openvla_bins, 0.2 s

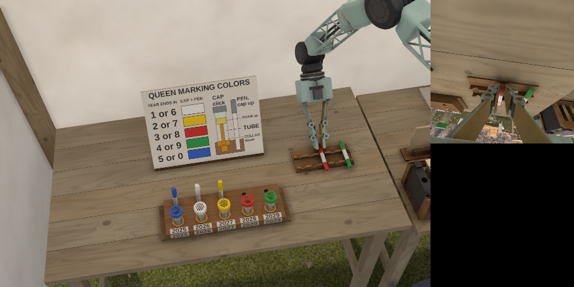R 392 -5 1922, 14 97 18, 99 -15 4, 13. Base. Camera 1540, -6 -63 -77

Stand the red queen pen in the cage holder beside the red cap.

128 126 126 128 128 128 11 128 128 128
